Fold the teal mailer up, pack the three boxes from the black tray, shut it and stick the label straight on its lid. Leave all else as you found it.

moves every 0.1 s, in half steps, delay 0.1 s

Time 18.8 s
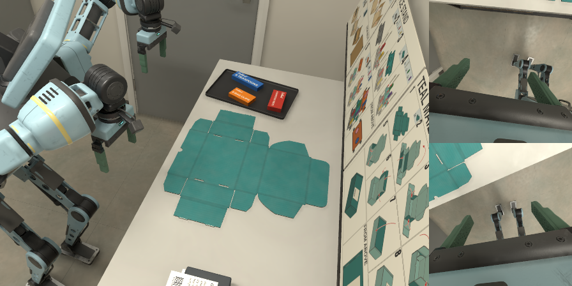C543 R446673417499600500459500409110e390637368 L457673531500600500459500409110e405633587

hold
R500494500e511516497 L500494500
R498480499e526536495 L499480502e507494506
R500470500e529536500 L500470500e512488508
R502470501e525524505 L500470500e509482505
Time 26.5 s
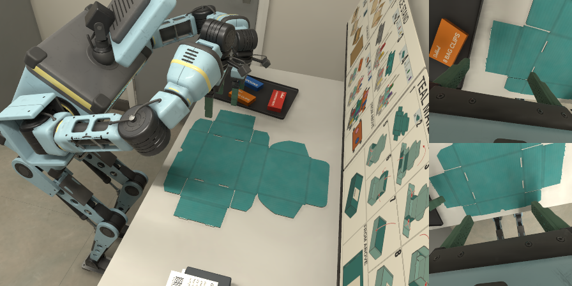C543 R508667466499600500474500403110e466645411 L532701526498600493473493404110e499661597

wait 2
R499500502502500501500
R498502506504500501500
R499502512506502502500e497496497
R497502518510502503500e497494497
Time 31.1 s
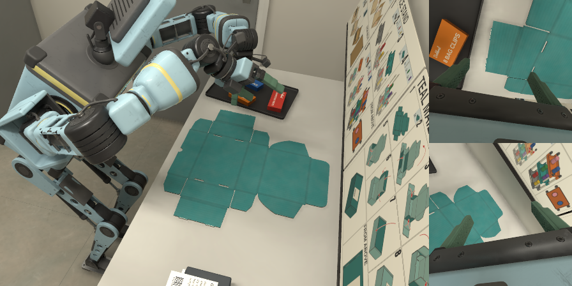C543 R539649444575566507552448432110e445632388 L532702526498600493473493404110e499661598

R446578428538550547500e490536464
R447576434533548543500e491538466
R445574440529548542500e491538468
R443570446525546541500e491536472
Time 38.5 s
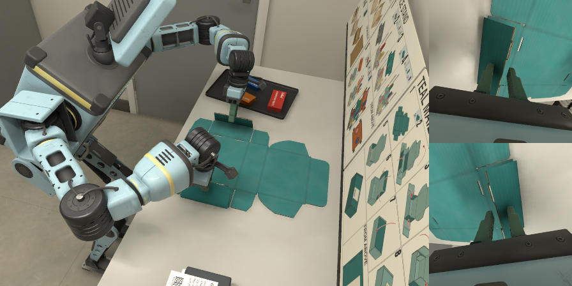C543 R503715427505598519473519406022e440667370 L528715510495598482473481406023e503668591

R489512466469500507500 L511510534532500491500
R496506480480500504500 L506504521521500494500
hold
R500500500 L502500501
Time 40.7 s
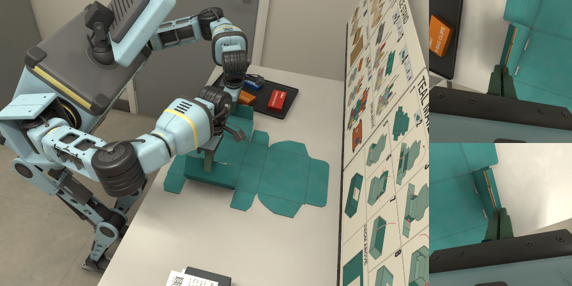C543 R505700435494597478474478406011e457650390 L525700503506597522473523406008e506650566

L496502486
R501498502502500499500
R499498498502500499519 L499500502496500501519
R494500477514500496500 L506500521486500504500
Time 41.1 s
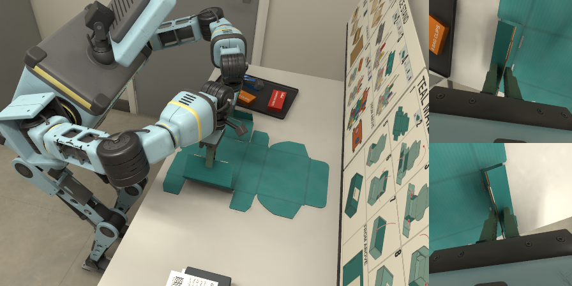C543 R505700437494598480473479406028e457649391 L525701501506598521473522406029e506650565

R490502457525500493523 L513500541475500507523
R486500448530500490500 L514500550469500507500
R490500449529500492518 L519500547471500508518
R514502452526500495500 L538502534476500510500
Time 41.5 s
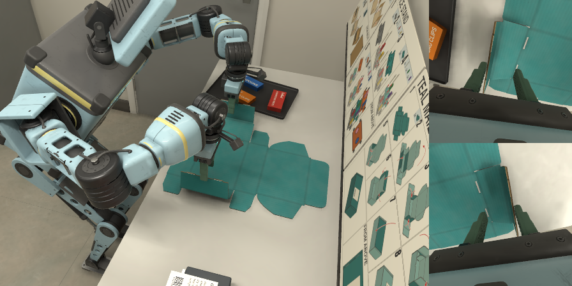C543 R503700426500600500473500404065e445654376 L528701511500600500472500404065e504655583

R540506456521500498503 L558504515481500509503
R566510467512500501500e519508514 L573508492489500507500e509508476
R582510478503500503503 L582512476498500506503e518498439
R585514488499500504500 L581516466503500503500
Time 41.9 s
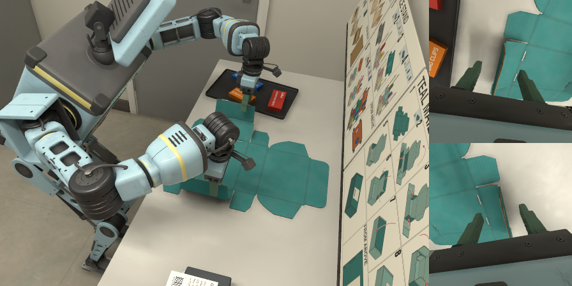C543 R516702419500599511473510404071e448657378 L543702511494599491472490404071e505658580

R581526495497500503505 L570526460504500499505
R560548516495500496500 L541548454504500495500
R536566534492500491500 L512566451501500490500
R517580528 L501580469
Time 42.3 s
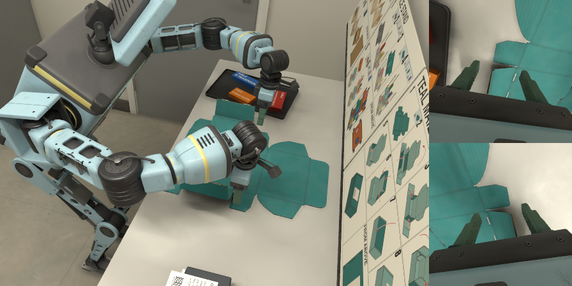C543 R529712421501600508473508404076e457662387 L553712501497600494472493404076e508662566

R507584512 L499584489
R502568501e501526496 L501568498e501526502
R500540500 L501542498
R498516499 L500516500
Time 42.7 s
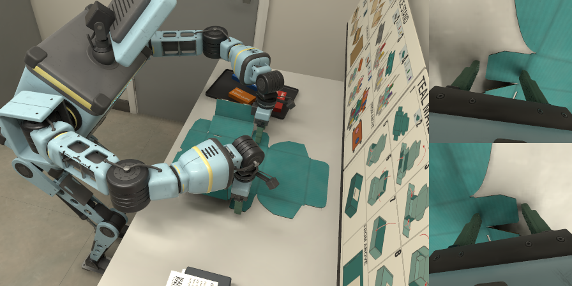C543 R530726423502600507473507404076e458668388 L553726500498600494472494404076e509668566

R499508502 L498512499
hold
hold
R498504508 L495506490
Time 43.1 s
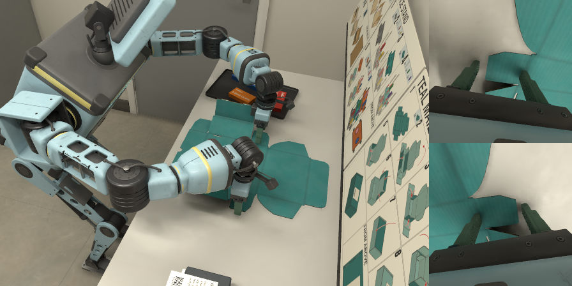C543 R530726423502600506473506404076e458668388 L553726500499600495472494404076e509668566

R498502514502502501500 L491502481
R501502523 L490502472
R503502524 L491502474
R503502518 L494502484
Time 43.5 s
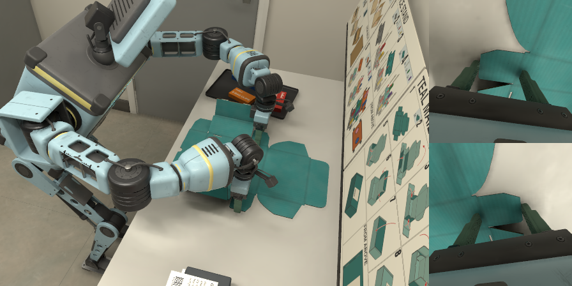C543 R530726425502600505472506404078e459668389 L552726497499600495472495404078e509668563

hold
hold
R502500513 L494500486
R502496513 L495498488
R502490513507498498500 L495490488493502502500
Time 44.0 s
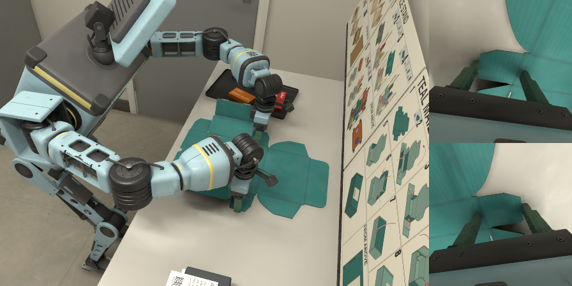C543 R530726425501600505472505404078e460668389 L552726497499600496472496404078e509668563

R502482513 L494482486
R502476513509500497500 L494476486491502502500
R502472515509500497500 L492472485491502503500
R503468518509498497500 L492468483491502503500
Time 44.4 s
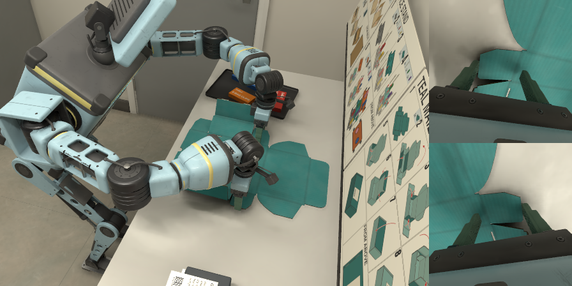C543 R530722426503600508472508404078e459666388 L552721497498600493472493404078e509667564

R504464522511498497500 L492466479489502503500
R507460527515500498500 L490462472486500506500
R509460534520500497482 L489458466481500509482
R510462538524500497500 L487460461478502512500e500494494
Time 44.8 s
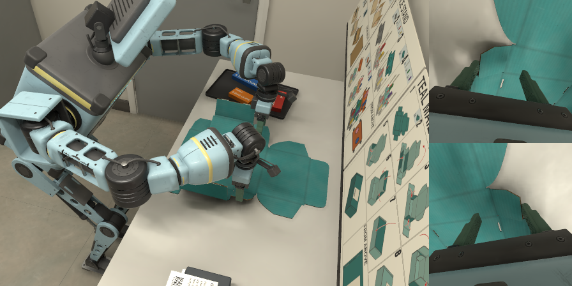C543 R531712429504599516472516405070e459664389 L551712493495599485473484405072e509665563

R510470543528500498468 L486468456475502514466e500500494
R512486545529500500500 L486488454475500514500e502512494
R514500546529500500491 L486500456475500514491e504520493
R513510548523500499500 L486510456480500513500e503524488
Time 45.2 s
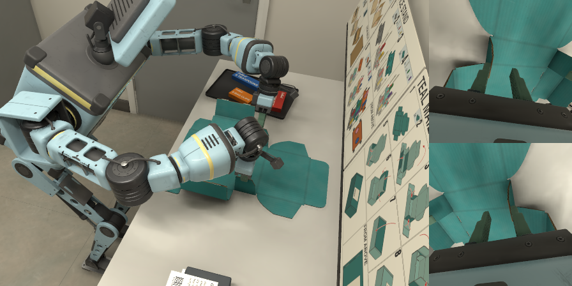C543 R533707438506594534472535410036e460665390 L548707484487594468474466410036e509665562

R513520548518500497500e508520509 L485520454485500510500e503524484
R511536541511500499500e507520511 L487536459492500506500
R510546530 L491546468
R505550518 L493550481498498499500
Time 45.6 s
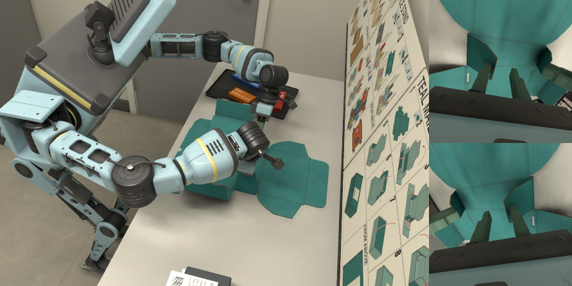C543 R536713447507591542473542413036e462670392 L546713475483591462476459412037e509670558

R502552507 L496552493
R500540500 L500540500
R501526498 L502526501
R501512498 L501512502
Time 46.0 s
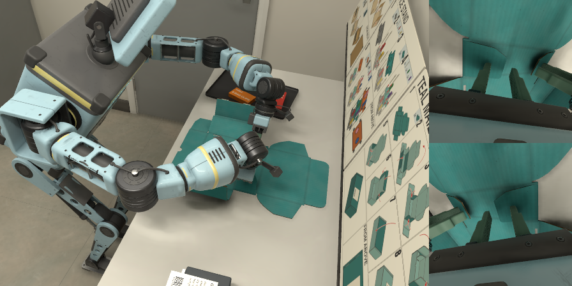C543 R536722448507590542473542414036e462675393 L545722474484591461476458412036e509675558

hold
hold
R498464487496500501500 L503464511504500499500
R490424478489500503504e493448494 L503426524511502497504
R470412483484500504500e489436488 L487412531514502494500e499440510
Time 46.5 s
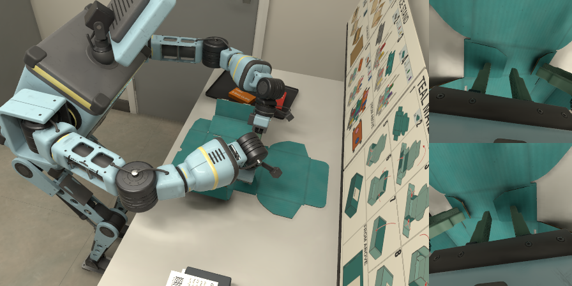C543 R536717446507591540473540413036e462669392 L546717476485592463476460411037e509670559

R448426491482500503506 L462426537517502492507e496440528
R429448500482500503500 L440450541517500492500
R413472505483500501504 L423472542515500492504
R405490510486500498500 L414488543511500491500
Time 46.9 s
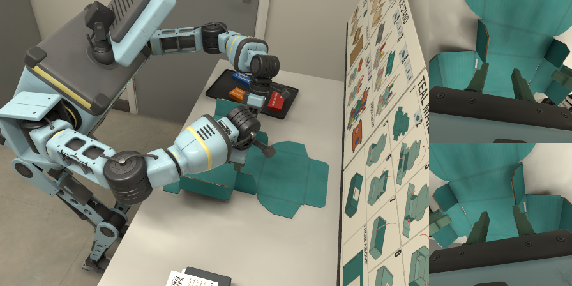C543 R523702444505596528472528408049e456660386 L536703484490596474473472408049e508661568

R405498511488500497504e460486459 L412498543509500492505
R404504513490500497500e461482463 L412504543507500492500e486484554
R402504513490500497504 L412506543507500492504
R402502513491498495500 L412504543507500492500
